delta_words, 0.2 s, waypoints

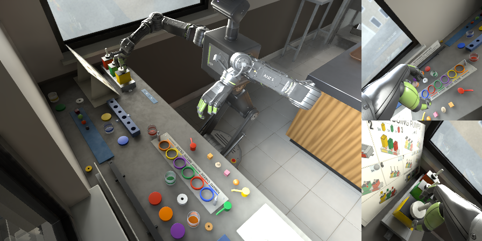R -386 819 1241, 0 100 2, -71 -1 70, 59, tips 15 9 124, 24 84 125, 6 84 125, -10 41 64, -22 40 57. L 119 614 628, 1 100 0, 83 -1 55, 58, tips 15 -11 124, 24 -83 125, 7 -83 125, -10 -40 66, -22 -39 60. Base. Camera 962, 0 73 68, 100 -1 0

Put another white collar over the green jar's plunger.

R up 11 close 1t499499500i500500500m500500500r500500502l500500501 L left 6 down 2 near 1 cw 3 open 1t500499500i500500500m500501500r500500500l500500500 B500500500
